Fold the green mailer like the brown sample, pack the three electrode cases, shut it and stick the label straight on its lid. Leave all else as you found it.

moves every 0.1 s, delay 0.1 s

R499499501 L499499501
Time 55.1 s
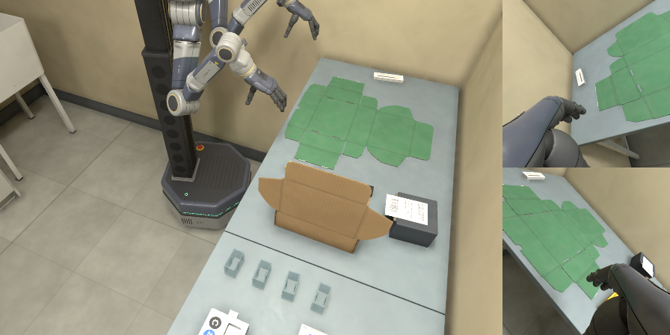C549 R511687486500600500599500488096t515488623i521606624m504606625r487607622l472604602e439695499 L550679586500600500401500512096t515512623i521394624m504394625r487393622l472396602e471681582

B499497495
B495490481
B491481463
B487474449
B485469441
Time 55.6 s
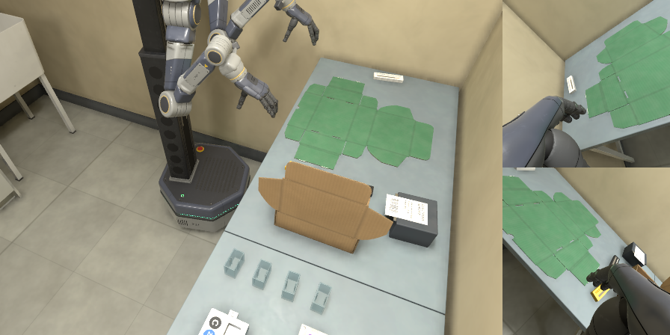C549 R501687476499600500598500480096t515488623i521606624m504606625r487607622l472604602e431695495 L548679573500600500402500519096t515512623i521394624m504394625r487393622l472396602e469681576

B484468439
L499500501 B486471443
B488477453
B492485469
B497493487
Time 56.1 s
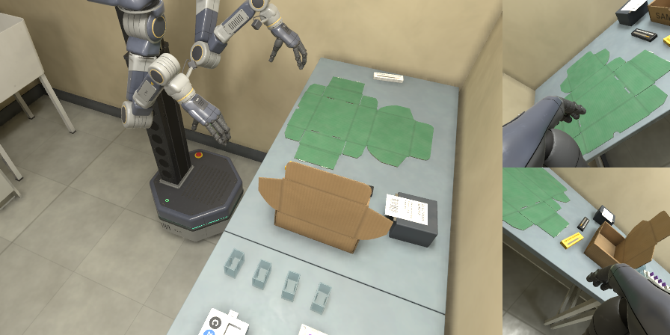C549 R465687449500600501592500460096t515488623i521606624m504606625r487607622l472604602e402695483 L531679534500600501408500539096t515512623i521394624m504394625r487393622l472396602e456681554

hold
hold
hold
hold
hold
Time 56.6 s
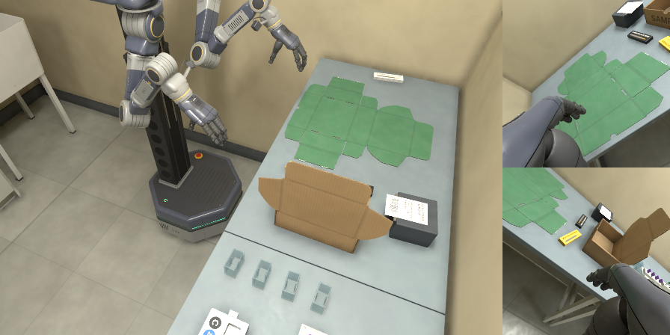C549 R465687449500600500591500460096t515488623i521606624m504606625r487607622l472604602e399695482 L532679533500600500408500540096t515512623i521394624m504394625r487393622l472396602e455681552

hold
hold
hold
hold
hold
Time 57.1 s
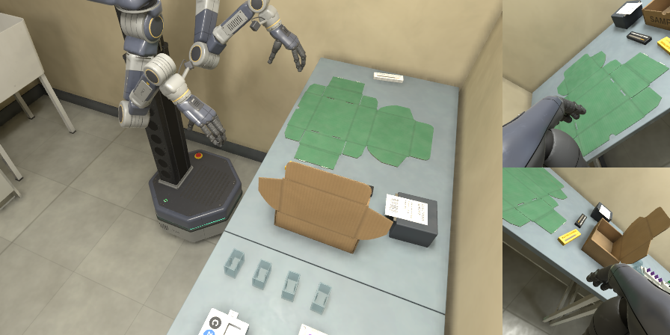C549 R464687449500600500591500459096t515488623i521606624m504606625r487607622l472604602e398695482 L531679533500600500408500540096t515512623i521394624m504394625r487393622l472396602e454681552

R499503501e500504500 L499503501e500504500
R499511501e500511500 L499511501e500511500
R499518501e500518501 L499519502e500518501
R500523501e502522505 L500524502e499523503
R500524502e502523507 L500524501e499523503
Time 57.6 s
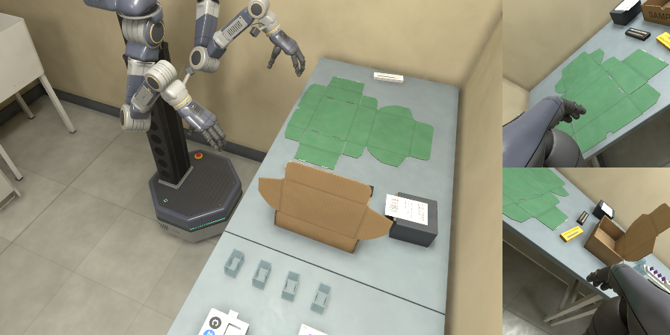C549 R464694449500600500591500460096t515488623i521606624m504606625r487607622l472604602e398700483 L531685533500600500408500540096t515512623i521394624m504394625r487393622l472396602e454686553

R499520502e500521501 L499520501e500520500
R499519501e500520499 L499518501e500520499
R499519501e500520499 L499518501e501520499
R500518501e499519497 L500519501e501519499
R500513501e498516491 L500515502e501516496
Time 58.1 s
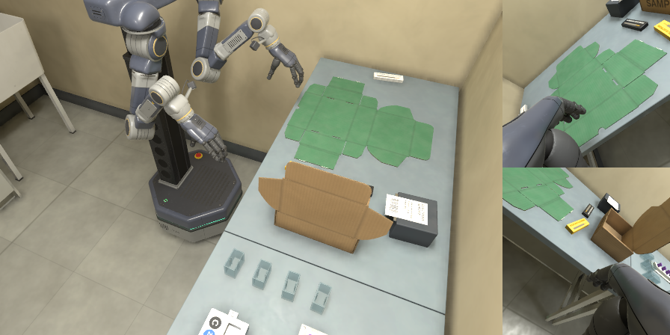C549 R464706449500600500591500459096t515488623i521606624m504606625r487607622l472604602e399712485 L531697533500600500408500540096t515512623i521394624m504394625r487393622l472396602e454698554

R499506501e498510491 L500507502e502509495
R499501502e499503496
L499499501
hold
hold
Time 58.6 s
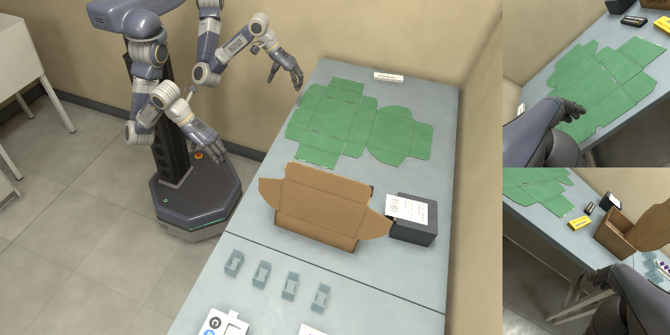C549 R464708449500600500591500459096t515488623i521606624m504606625r487607622l472604602e398716482 L531700533500600500408500540096t515512623i521394624m504394625r487393622l472396602e454703552

R523492497499488502500t500502501i500498501m500498500r500498500l500498501
R547485493498475503500t500509501i500491501m500491500r500491500l500494504
R558489492498471503500t500511501i500489501m500488500r500488500l500492504
R561498492497471502500t500510500i500488500m500488500r500488500l501492504
R561503493497471500500t500512500i500489500m500488500r500488500l501490504e533473465
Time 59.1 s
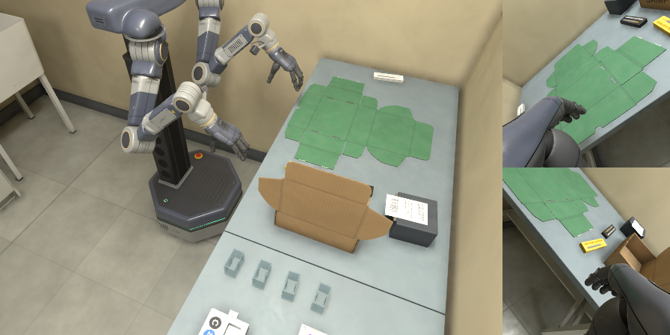C549 R484705446496600497600504494083t515498624i521595626m504596625r488596622l472596607e404706462 L531700532500600500408500540096t515512623i521394624m504394625r487393622l472396602e454703552

R560505493497471499500t500506501i500498500m500498500r500494500l500496502e536473471
R560505491496471499500t501520500i500491500m500495500r500494500l500494501
R560505490496471498500t500504500i500496500m500495500r500495500l500496500
R560501492497471496500m500495500r500495500l500498500
R559497495498472496500t499498500i500497500m500495500r500496500l499501499
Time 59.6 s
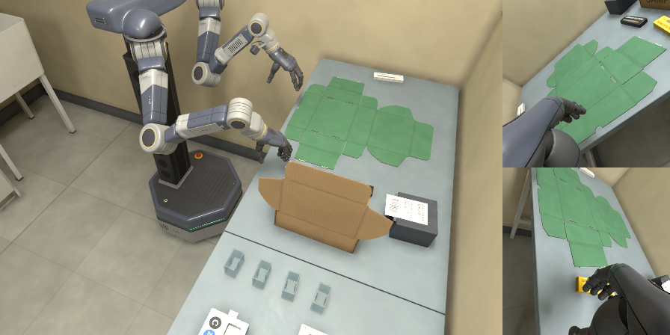C549 R518707442500600490588505547057t516513625i521584626m504586625r488585622l474584611e427690447 L531700533500600500408500540096t515512623i521394624m504394625r487393622l472396602e454703552

R551501498499475496500t500510499i500495500m500498500r500498500l499501498
R542508499499478496500t501526496i500487499m500495499
R533510499499481496500t500499500i500500499m500498500l499502499e541482513
R518505500499490497500i500504500l499501499e525491510
R504502501499497499500
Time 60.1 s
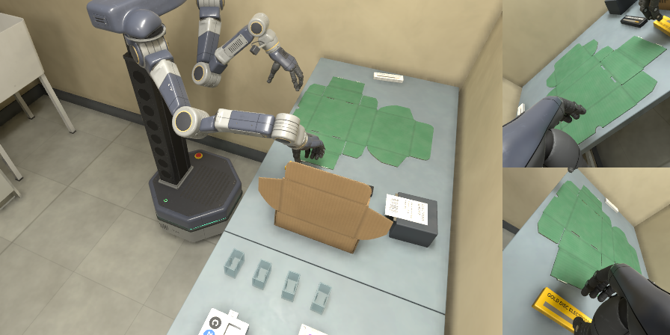C549 R543710441510599491561501579042t515522624i521577625m504581625r488582622l472585609e454676449 L531700533500600500408500540096t515512623i521394624m504394625r487393622l472396602e454703552

Rt500494500l500499500
hold
R499499502
hold
R499508501
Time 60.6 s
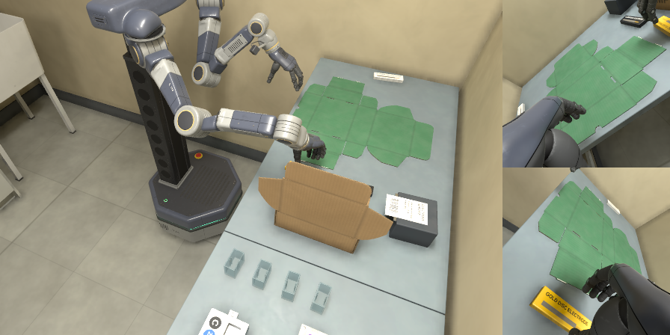C549 R543710441511599491561501580054t515512624i521581625m504581625r488582622l472584609e455676450 L531700533500600500408500540096t515512623i521394624m504394625r487393622l472396602e454703552

R498519501
R498523501
R499521502
R499515502
R499511502
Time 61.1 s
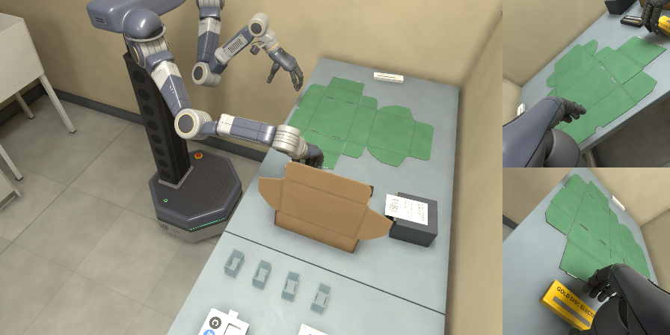C549 R542721440510599491561501580054t515512624i521581625m504581625r488582622l472584609e454680452 L531700532500600500408500540096t515512623i521394624m504394625r487393622l472396602e454703552

R499505501
Rt500502500i500498500m500498500r500498500l500499500
R500499502t500510500i500490500m500490500r500490500l500491500
Rt500512500i500488500m500488500r500488500l500489500
Rt500511500i500488500m500488500r500488500l500489500
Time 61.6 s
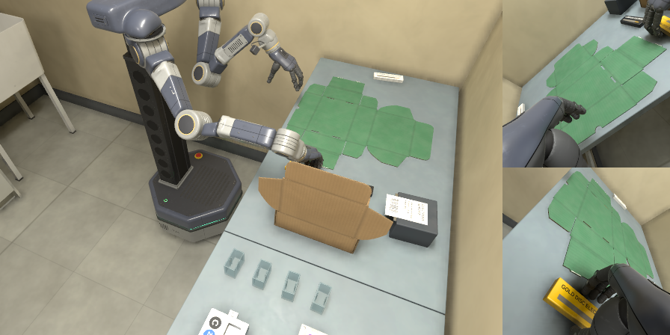C549 R542723441511599491561501580043t515518624i521576626m504575625r488576622l472578610e455681452 L531700533500600500408500540096t515512623i521394624m504394625r487393622l472396602e454703552

R499499501t500509500i500495500m500495500r500495500l500491500
Rt500501499i500499499m500499499r500495500
Rt501511497i500495498m500498498r500498499
Rt502521494i500489497m500495498r500497499
Rt502526492i500487497m500494498r500497499
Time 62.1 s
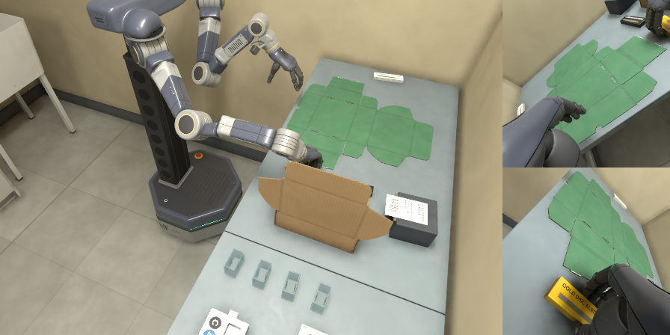C549 R542723440510599491561501580032t516523624i521570625m504569625r487568622l472567610e455681452 L531700533500600500408500540096t515512623i521394624m504394625r487393622l472396602e454703552

R499496502t501524493
R499492502t501524493i499485497m500492498l500499500
R499486501
R499480502
R489481508500503500500
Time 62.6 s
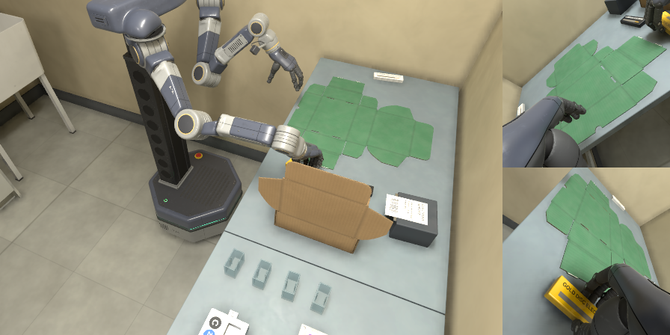C549 R542719440510599491561501580030t516524624i521569626m504569625r487568622l472566610e454680451 L531700533500600500408500540096t515512623i521394624m504394625r487393622l472396602e454703552

R475488516500507500500e470519494
R467494518500512500500
R467496517500516500500
R470497510500520500500
R474498501501524500500t500524493i500486496m501493498
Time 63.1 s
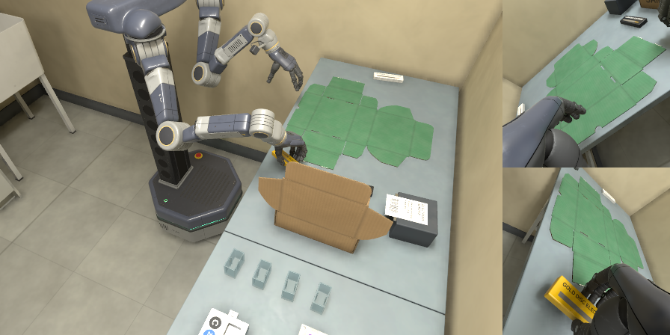C549 R528714447509599488576501565030t516524624i521569626m504569625r487568622l472566610e439690450 L531700532500600500408500540096t515512623i521394624m504394625r487393622l472396602e454703552

R476499493501526500500
R477499487500527501500
R479499482500527501500
R482500478500527500500
R484501472500527500500
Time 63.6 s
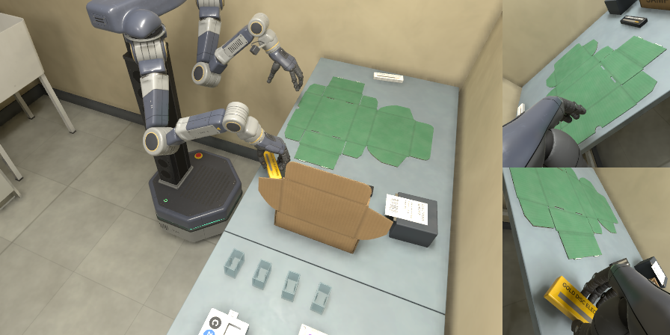C549 R514714438501599486599501514031t516524624i521569626m504569625r487568622l472566610e424701455 L531700533500600500408500540096t515512623i521394624m504394625r487393622l472396602e454703552

R485503466500526500500e491502501
R485506463500525500500e493500499
R486507462499524501500
R490510473499518501500
R496513490t499524493
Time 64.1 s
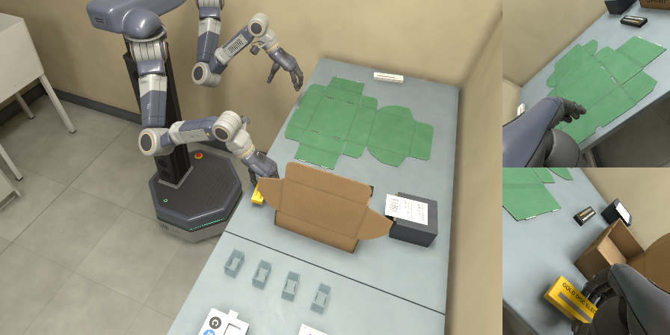C549 R508717419495599487596501471031t516524624i521569626m504569625r487568622l472566610e421702456 L531700532500600500408500540096t515512623i521394624m504394625r487393622l472396602e454703552

R499513500
R500509502t499523493i499487496
R500505501t500511498i500494499m500497499r500498500
R499501501500500500500t501500500i500501500m500500499r500499500
Rt501498500i500502500m500502500r500501500l500502500
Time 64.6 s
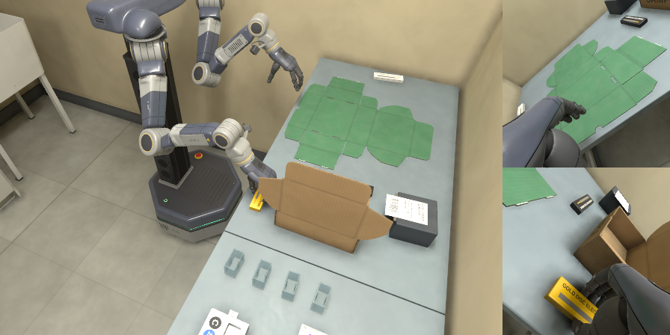C549 R507723418494599487595501468032t515523624i521569626m504569625r487568622l472566610e421704458 L531700533500600500408500540096t515512623i521394624m504394625r487393622l472396602e454703552

Rt500498500i500503500m500503500r500503500l500504500
R500499502t500497500i500504500m500504500r500505500l500505500
Rt500493500i500507500m500508500r500510500l500513500
Rt500495500m500506500
hold
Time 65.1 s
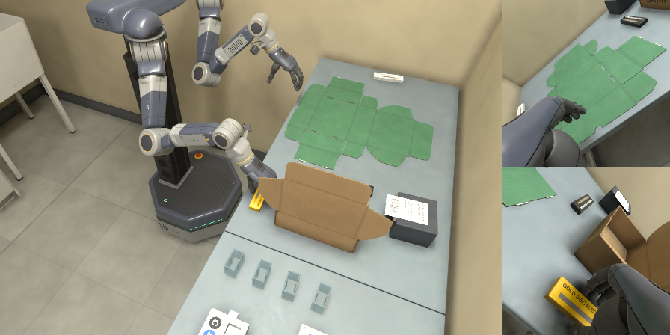C549 R507723418494599487595501468045t515517624i521576626m504576625r487576622l472576610e420704458 L531700533500600500408500540096t515512623i521394624m504394625r487393622l472396602e454703552

Rr500501500
hold
R499495501
R500487501
R501473502500500499500t500491500i500509500m500509500r500509500l501509499
R503459505502500497500t500489500i500511500m500511500r500511500l501508500
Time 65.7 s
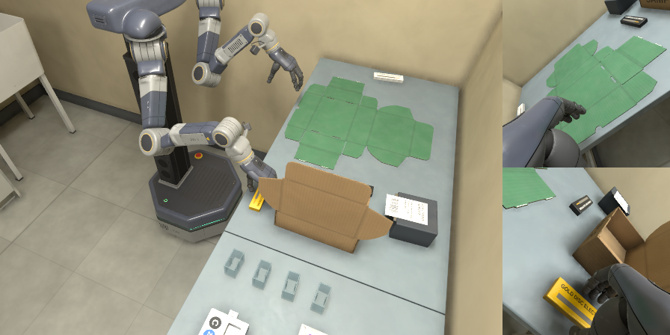C549 R507720418494599487595501468048t515515624i521578626m504578625r487579622l472581610e421704457 L531700533500600500408500540096t515512623i521394624m504394625r487393622l472396602e454703552

R511455513503500495500e511482484
R522461522504501493500l501501500
R531471528505501493500l500502499
R536479531505500493500
R541486529503500495500
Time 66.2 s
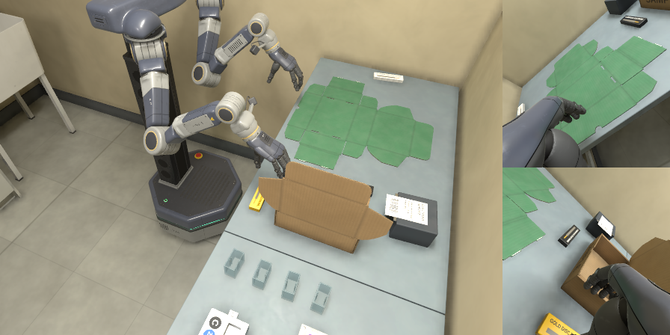C549 R517700427504600494594494467070t515504624i521589626m504589625r487590622l473589609e429696451 L531700533500600500408500540096t515512623i521394624m504394625r487393622l472396602e454703552

R544490525
R547492521l499504499
R549494518e536478500
R550495515
R551496512500500499500
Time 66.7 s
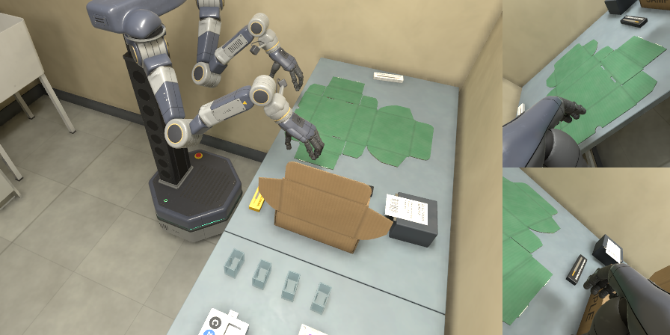C549 R542695440507600497594492467070t515504624i521589626m504589625r487590622l473590609e447688452 L531700533500600500408500540096t515512623i521394624m504394625r487393622l472396602e454703552

R552497510
R551498507
R537498504
R515499502
hold
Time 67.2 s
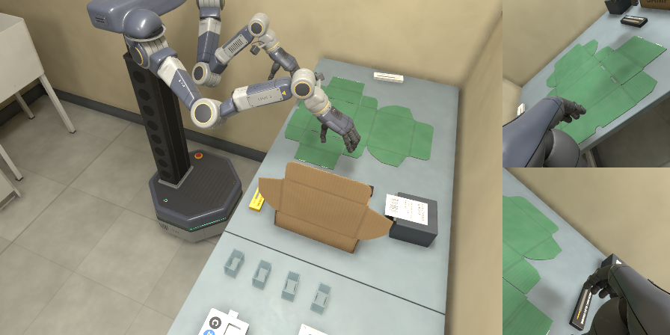C549 R568694446507600498594492467070t515504624i521589626m504589625r487590622l472592608e467674459 L531700533500600500408500540096t515512623i521394624m504394625r487393622l472396602e454703552

hold
hold
hold
hold
R500499502
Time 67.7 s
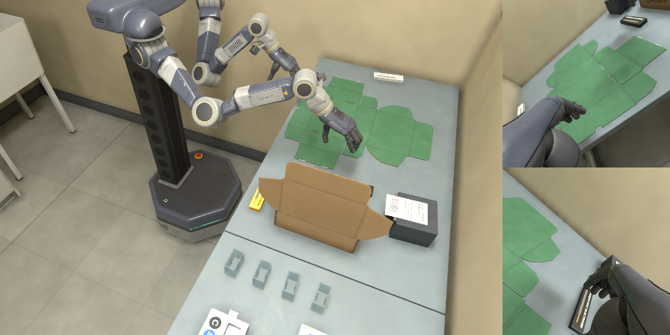C549 R569694446508600497594491467070t515504624i521589626m504589625r487590622l472592608e467674459 L531700533500600500408500540096t515512623i521394624m504394625r487393622l472396602e454703552

hold
hold
hold
Rt506504501i500504499m500501500
Rt532520499i501518496m500511500r500505500l500501500
Rt552546486i503531490m500536496r499517498l497508497
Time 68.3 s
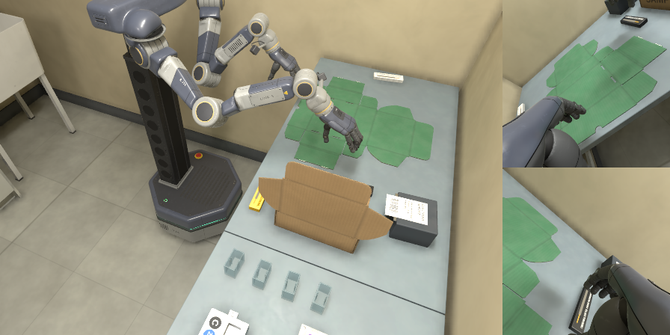C549 R569694446508600497594491467070t519506625i521592625m504590625r487590622l472592608e467674459 L531700533500600500408500540096t515512623i521394624m504394625r487393622l472396602e454703552

Rt548567467i505541479m500547489r497537490l493515492
Rt515575455i504535477m500548478r496541482l490526482
Rt487558462r497530484l491524480
Rt485530479i501509491r499514490l494515486
Rt487512493m500504495r499509492
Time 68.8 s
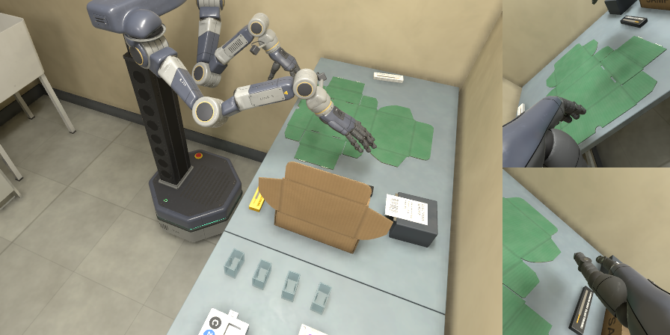C549 R569694446508600497594491467034t564598578i526642600m504651605r483638605l462617593e467674459 L531700533500600500408500540096t515512623i521394624m504394625r487393622l472396602e454703552

Rt494503499r499506493l499504496
R498499503
R496501510501500502500t499500500
R491503521502499506500t498501500l500500499e507508512
R486506530503498509500e512514521
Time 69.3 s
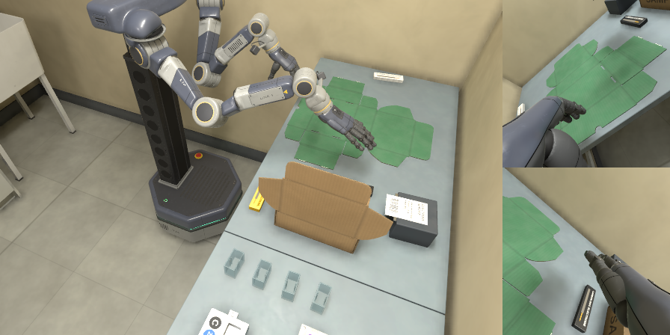C549 R568694448506600498594494467030t556603575i527643597m504653602r482645597l461621588e467675459 L531700532500600500408500540096t515512623i521394624m504394625r487393622l472396602e454703552

R480508535504498512500t500501500e512517525
R474509534504500514500t501500500l499504495e511517527
R470509529505501514500e509517528
R471508523505501513500e507514524
R477507516503501510500e505509518
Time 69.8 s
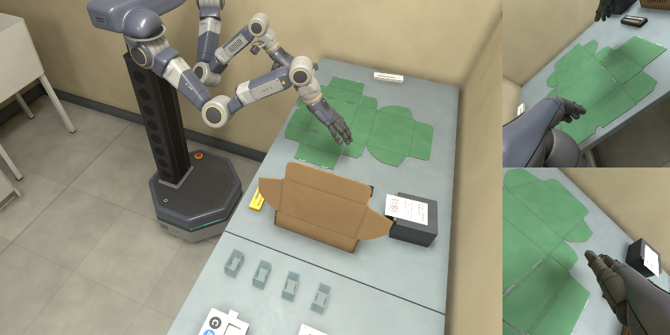C549 R553699465483598506593518468029t556604574i527643597m504653602r482645597l461620589e472685473 L531700533500600500408500540096t515512623i521394624m504394625r487393622l472396602e454703552

R487504509502501506500t501500500e503504510
R495501504t499500500
Rt501500500
Rt499500500
Rt499501500
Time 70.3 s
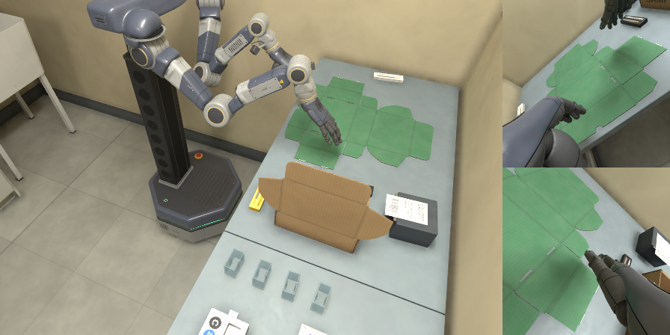C549 R548701468476597509591526468030t556604575i527643597m504653602r482645597l461621588e473688478 L531700533500600500408500540096t515512623i521394624m504394625r487393622l472396602e454703552

hold
hold
Rt498501500 L500499501
Rt496501500 L503498498499501499500
L508495494498502497500e508499499
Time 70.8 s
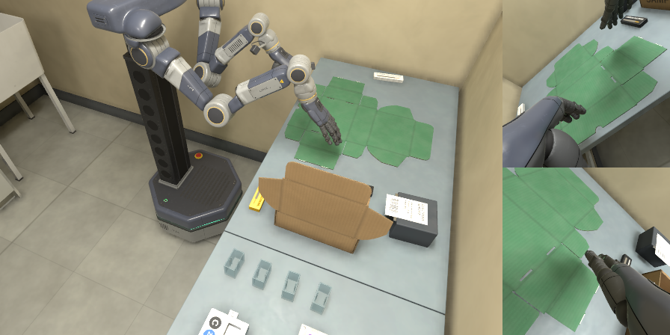C549 R548701468476597509591526468029t556604574i527643597m504653602r482645597l461621588e473688478 L531700532500600500409500540096t515512623i521394624m504394625r487393622l472396602e454703552

Rt501500500 L513492490497502496500e513500499
L518490485496503495500e517499498
L523487482495504494500e520498498
L527485480494505493500e524498499
L530483479493505492500e527498500
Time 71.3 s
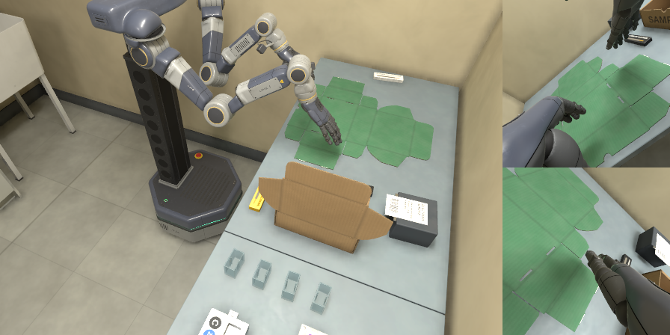C549 R548701468476597509591526468029t556604574i527643597m504653602r482645597l461621588e473688478 L542694524509599493412511546096t515512623i521394624m504394625r487393622l472396602e462702551

L533481478493506491500e530498502
L536481479493506490500e534498505
L539482481493505491500e536498509
R499499501 L540483483492505492500e538497512
L542485487492505492500e539497516
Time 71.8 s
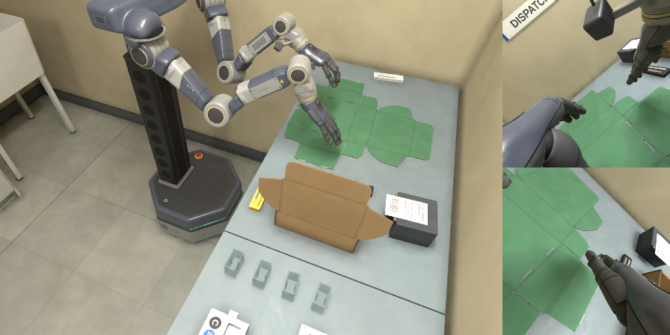C549 R548701468476597509591526468029t556604574i527643597m504653602r482645597l461621588e473688478 L563685512524595480420531552096t515512623i521394624m504394625r487393622l472396602e479700554

L543488493493504493500e539497519
L544492498493503494500e538497523
L544497504493501496500e536497527
L544502511494500497500e534496530
L544506518495499498500e531496532
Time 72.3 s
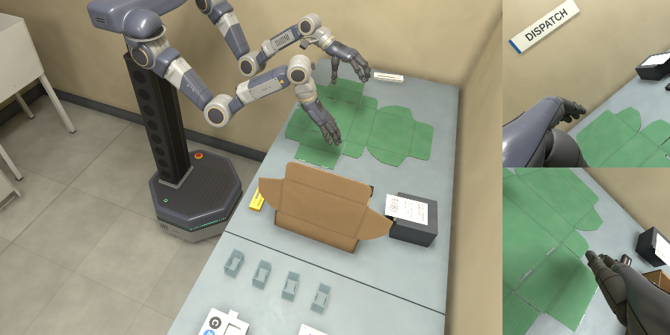C549 R548701468476597509591526468029t556604574i527643597m504653602r482645597l461621588e473688478 L588680510532589468427545552096t515512623i521394624m504394625r487393622l472396602e500698565

L543510524494497500500e527496533
L542513530494496501500e524495534
L540515535495495501500e520495534
L536516538496494502500e517496532
L531516538496494502500e514496530
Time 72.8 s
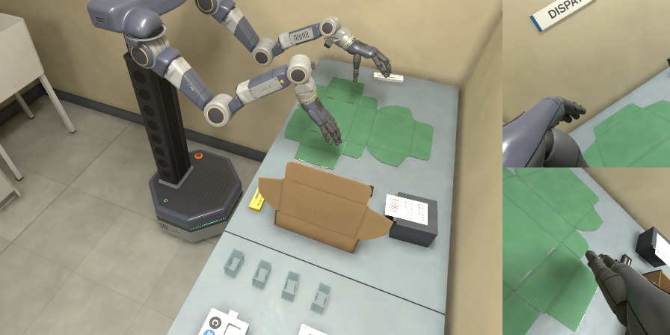C549 R548701468476597509591526468029t556604574i527643597m504653602r482645597l461621588e473688478 L612687526534586463424548543096t515512623i521394624m504394625r487393622l472396602e514696584

L527515538496493502500e510496527
L523513536496493502500e508495523
L518511531497494502500e506496519
L513509525498496501500e505497514
L508506517499497501500e503498509
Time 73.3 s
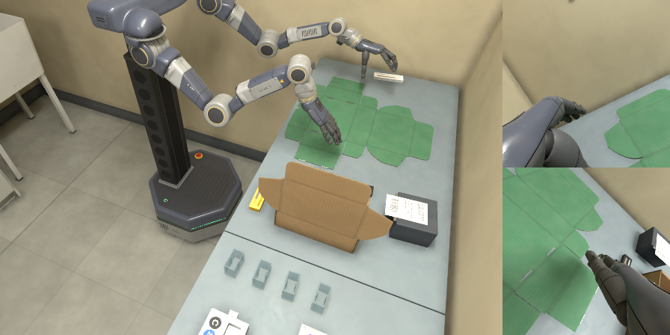C549 R548701468476597509591526468029t556604574i527643597m504653602r482645597l461621588e473688478 L625695546534585461417547530096t515512623i521394624m504394625r487393622l472396602e518694599

L503502509e502498504
L500500503e501498501
hold
hold
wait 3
L497498500
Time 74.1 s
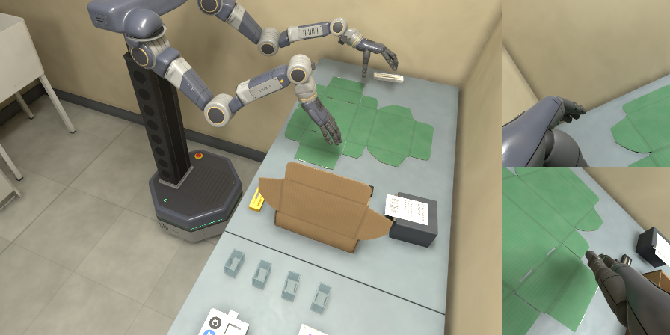C549 R548701468475597509591526468029t556604574i527643597m504653602r482645597l461621588e473688478 L627697549535585461416547528096t515512623i521394624m504394625r487393622l472396602e519694602

hold
L498499500
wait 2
R504517497 L505516499t500496501i500504501m500505500r500505500l500503502
R509534495 L511534499
R511541494 L513541499t500496501i500506501m500505500r500505500l500503502
